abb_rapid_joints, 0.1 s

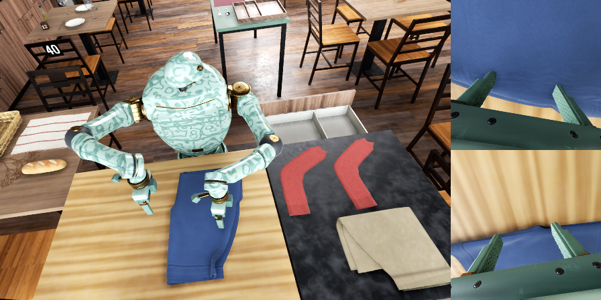R joints 130 31 -99 89 -109 113 -70, 581 -153 933, 0 0 -100, -100 1 0, 80. L joints 101 20 -74 80 125 -128 1, 614 103 835, 0 1 -100, -98 21 0, 94. Torso joints 147. Base. Camera 1152 144 1780, -68 0 -74, 10 99 -9
T_ROB_R: MoveAbsJ [130.2,31.1,-99.4,88.9,-108.6,112.8,-69.8], vmax, fine, tool0;
T_ROB_R: g_MoveTo 79.9;
T_ROB_L: MoveAbsJ [101.0,20.3,-73.9,79.6,125.3,-127.9,0.5], vmax, fine, tool0;
T_ROB_L: g_MoveTo 94.0;
Set_torso [147.4];
Set_base [0.0,0.0,0.0];

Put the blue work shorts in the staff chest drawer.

T_ROB_R: MoveAbsJ [126.6,27.3,-98.5,88.5,-109.5,109.6,-65.0], vmax, fine, tool0;
T_ROB_L: MoveAbsJ [101.8,21.7,-74.6,81.2,126.5,-127.6,3.4], vmax, fine, tool0;
T_ROB_L: g_MoveTo 86.0;
